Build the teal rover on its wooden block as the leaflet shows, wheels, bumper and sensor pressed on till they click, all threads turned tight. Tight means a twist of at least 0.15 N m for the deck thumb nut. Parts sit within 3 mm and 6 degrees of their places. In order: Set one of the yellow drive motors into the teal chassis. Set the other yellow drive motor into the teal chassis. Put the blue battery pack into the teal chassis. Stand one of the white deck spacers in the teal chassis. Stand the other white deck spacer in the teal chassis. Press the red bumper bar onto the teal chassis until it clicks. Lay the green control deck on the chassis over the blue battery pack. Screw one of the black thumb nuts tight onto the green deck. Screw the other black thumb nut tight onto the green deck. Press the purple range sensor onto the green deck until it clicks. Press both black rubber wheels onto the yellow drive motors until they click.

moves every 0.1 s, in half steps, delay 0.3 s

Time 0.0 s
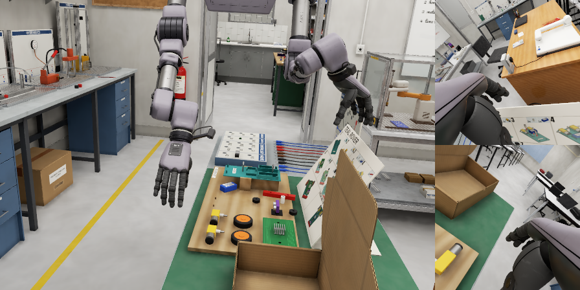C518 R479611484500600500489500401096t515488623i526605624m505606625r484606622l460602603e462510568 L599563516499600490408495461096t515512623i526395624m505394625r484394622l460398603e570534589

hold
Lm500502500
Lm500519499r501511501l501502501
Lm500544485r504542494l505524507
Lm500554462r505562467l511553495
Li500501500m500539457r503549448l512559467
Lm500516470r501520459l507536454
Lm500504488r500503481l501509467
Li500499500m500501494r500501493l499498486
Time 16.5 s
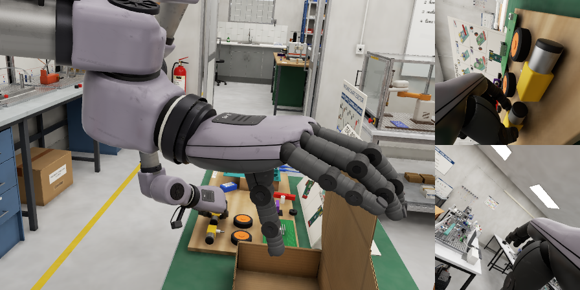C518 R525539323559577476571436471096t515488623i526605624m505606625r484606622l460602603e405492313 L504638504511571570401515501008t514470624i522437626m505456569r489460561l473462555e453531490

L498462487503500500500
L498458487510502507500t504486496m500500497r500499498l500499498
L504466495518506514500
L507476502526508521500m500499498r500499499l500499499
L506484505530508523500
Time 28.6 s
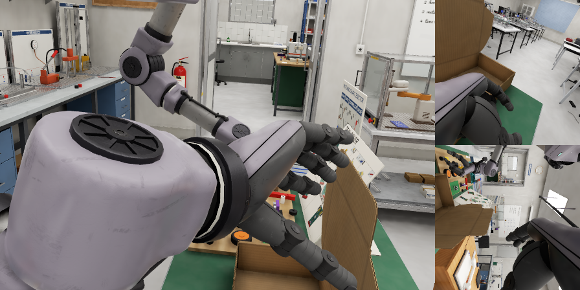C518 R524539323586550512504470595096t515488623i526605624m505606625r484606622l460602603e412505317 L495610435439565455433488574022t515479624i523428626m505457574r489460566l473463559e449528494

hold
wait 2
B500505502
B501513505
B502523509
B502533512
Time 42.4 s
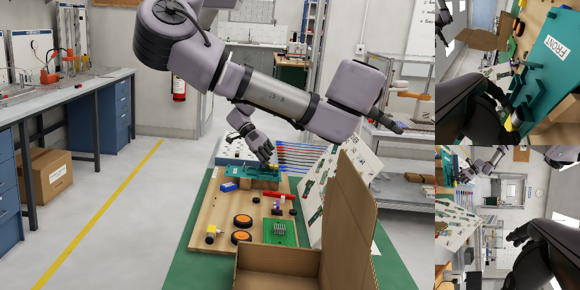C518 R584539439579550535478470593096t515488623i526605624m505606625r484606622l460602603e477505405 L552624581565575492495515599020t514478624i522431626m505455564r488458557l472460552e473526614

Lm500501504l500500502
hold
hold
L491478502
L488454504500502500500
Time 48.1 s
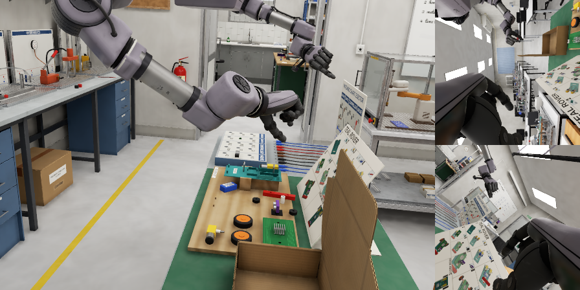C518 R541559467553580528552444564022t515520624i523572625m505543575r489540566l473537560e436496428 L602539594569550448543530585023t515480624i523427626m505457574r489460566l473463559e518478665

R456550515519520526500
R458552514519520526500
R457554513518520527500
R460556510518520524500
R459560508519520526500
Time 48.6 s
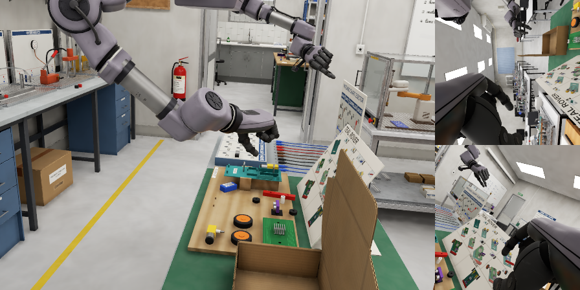C518 R527573472538586535577450540022t515521624i523572625m505543575r489540566l473538560e428499448 L602539594569550448543530585023t515480624i523427626m505457574r489460566l473463559e518478665

R462560509518520524500
R460562507516520525500
R462564506518522527500
R462566503518522527500
R464570499518522524500
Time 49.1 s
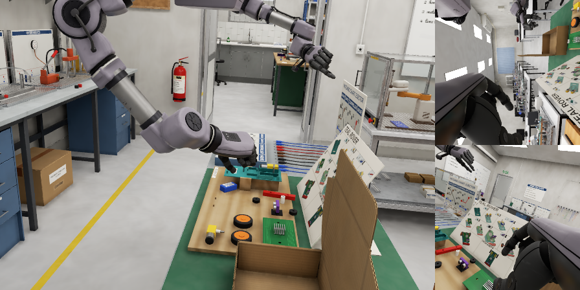C518 R516588475526586543591463517022t515521624i523572625m505543575r489540566l473538560e427502459 L602539594569550448543530585023t515480624i523427626m505457574r489460566l473463559e518478665

R464572499518522524500
R469574496516520525500
R470578493518520527500
R475584486516522525500
R478588481515522524500
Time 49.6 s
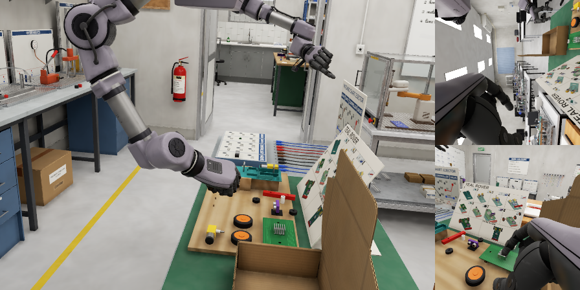C518 R507604476518583553598482496022t515521624i523572625m505543575r489540566l473538560e430507464 L602539594569550448543530585023t515480624i523427626m505457574r489460566l473463559e518478665

R484578482513518520500
R489558486509512516500
R494534492504506509500
R498512497501502504500
hold
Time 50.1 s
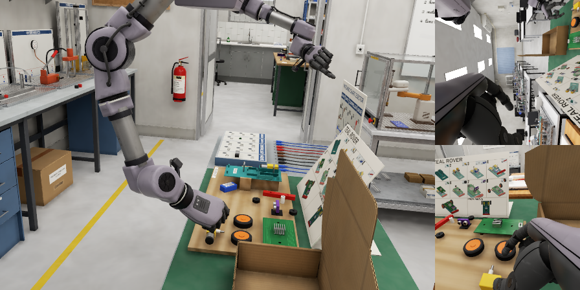C518 R501625473511577562597505477022t515521624i523572625m505543575r489540566l473538560e440519465 L602539594569550448543530585023t515480624i523427626m505457574r489460566l473463559e518478665

hold
hold
hold
R503510510
R506520521
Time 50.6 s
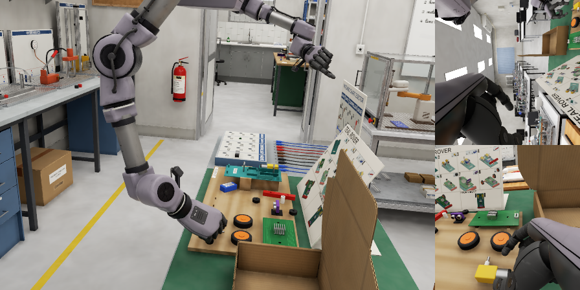C518 R500630472510576564596509474022t515521624i523572625m505543575r489540566l473538560e443521465 L602539594569550448543530585023t515480624i523427626m505457574r489460566l473463559e518478665

R506528525
R503530518
R502528513
R502520509
R500512503
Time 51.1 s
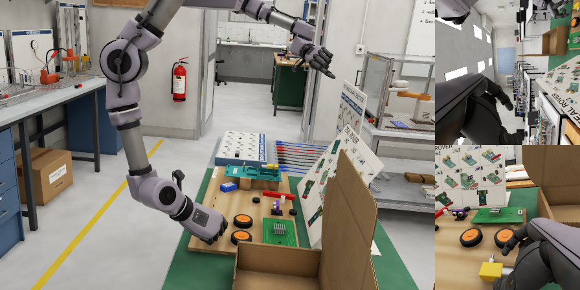C518 R501635476510576564596509474022t515521624i523572625m505543575r489540566l473538560e448525468 L602539594569550448543530585023t515480624i523427626m505457574r489460566l473463559e518478665

R500504500
hold
Rt500502500i500499500
Rt500505500i500496500
hold
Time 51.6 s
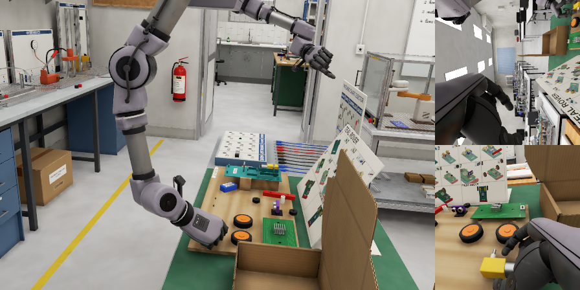C518 R501638478510576564596509474022t515521624i523572625m505543575r489540566l473538560e451527469 L602539594569550448543530585023t515480624i523427626m505457574r489460566l473463559e518478665

Rt500504500i500496500
Rt500504500i500496500
Ri500496500
Rt500504500i500496500
Rt500504500i500496500
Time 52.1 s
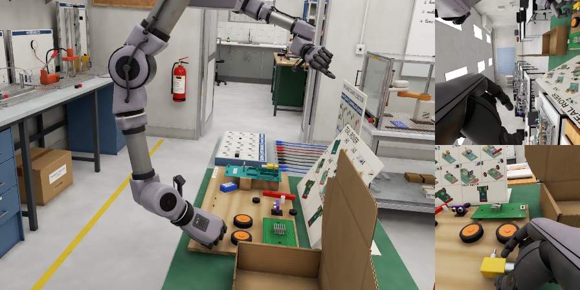C518 R501638478510576564596509474014t515527624i522567625m505543575r489540566l473538560e451527469 L602539594569550448543530585023t515480624i523427626m505457574r489460566l473463559e518478665

Rt500502500i500498500
Rt500507498i499493498m500500498r500500498l500500498
Rt501512496i499488495m500500497r500500497
Rt501513496i499487495m500500497r500500497l500500497
Rt502514496i499486495m500500497r500500497
Ri499487496m500500497r500500497l500500498
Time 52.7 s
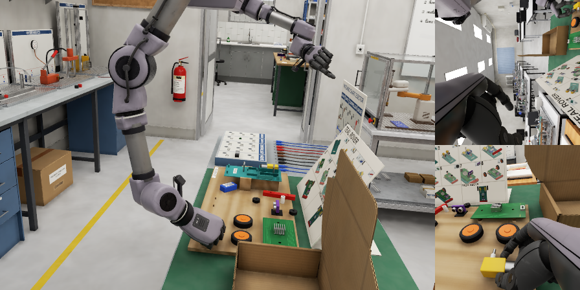C518 R501638478510576564596509474009t514529624i522563625m505543573r489540564l473538558e451527469 L602539594569550448543530585023t515480624i523427626m505457574r489460566l473463559e518478665

Rm500500497r500500497l500500498
Rm500500497r500500497l500500498
hold
Rm500500497r500501497l500501498
hold
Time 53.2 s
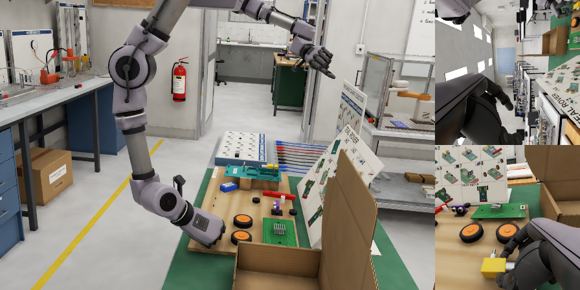C518 R501638478510576564596509474008t514530624i522563625m505544567r489540559l473538555e451527469 L602539594569550448543530585023t515480624i523427626m505457574r489460566l473463559e518478665

Rt503514496m500500497l500501498
R499502498m500501498r500501499l500501498
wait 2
R500500500
hold
R500490497
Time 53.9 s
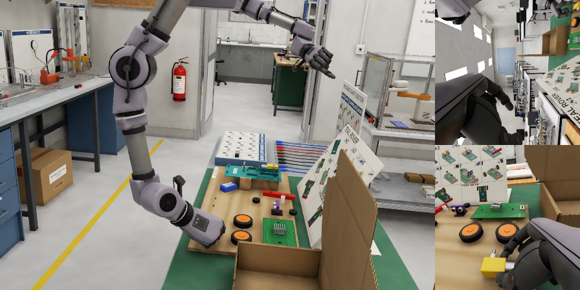C518 R501638477510576564596509474009t515530624i522563625m505545563r488542556l472539551e451527469 L602539594569550448543530585023t515480624i523427626m505457574r489460566l473463559e518478665

R498472491
R498458484496504495500
R500452477495510486500
R504460479493516480500
R507466480491522474500
R508476481490524473500
